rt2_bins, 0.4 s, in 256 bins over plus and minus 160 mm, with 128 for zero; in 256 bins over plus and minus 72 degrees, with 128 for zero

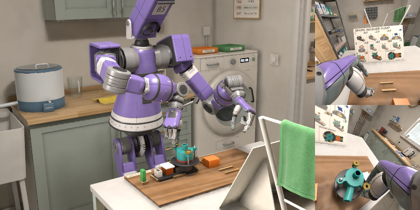R 391 -67 124, 1 1 -100, 64 -77 0, 11, tips 15 28 125, 16 63 125, 6 44 63, -10 42 57. L 484 193 164, 11 -46 -88, -97 -25 0, 23, tips 15 -20 125, 15 -73 126, 7 -43 74, -10 -40 66. Base. Camera 1665 -889 665, -84 49 -24, 51 86 -3

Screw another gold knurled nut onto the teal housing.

0 128 128 129 128 128 96 255 128 128 128 128 128 128 128 128 128 128 128 128 128 128 128 128 128 128 194 128 128 128 128 128 128 128 128 128 128 128 128 128 128 128
